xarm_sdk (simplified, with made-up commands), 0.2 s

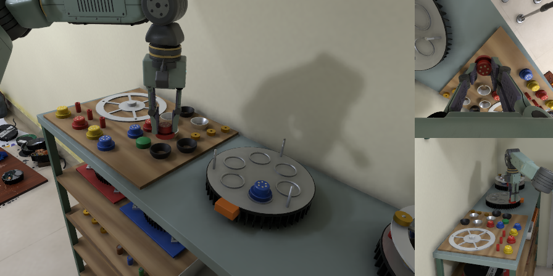R 605 -34 127, -1 0 -100, -68 73 1, 29. Base. Camera 208 -468 433, 68 53 -50, 64 -76 7
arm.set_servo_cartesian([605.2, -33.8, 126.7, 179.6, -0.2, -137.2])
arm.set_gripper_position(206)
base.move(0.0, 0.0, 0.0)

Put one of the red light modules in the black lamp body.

arm.set_servo_cartesian([635.3, -80.5, 138.7, 179.9, 0.1, -136.5])
arm.set_gripper_position(174)
base.move(-0.1, 0.1, 0.0)
